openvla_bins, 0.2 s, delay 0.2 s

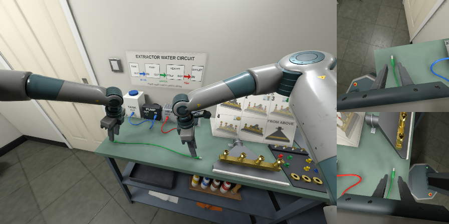R 124 187 545, 29 82 49, -21 56 -80, 36. L -301 133 624, -28 75 60, 21 -56 80, 36. Camera 522, 0 -82 -57

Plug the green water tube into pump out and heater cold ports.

131 136 132 128 127 129 67 126 134 133 130 128 128 67
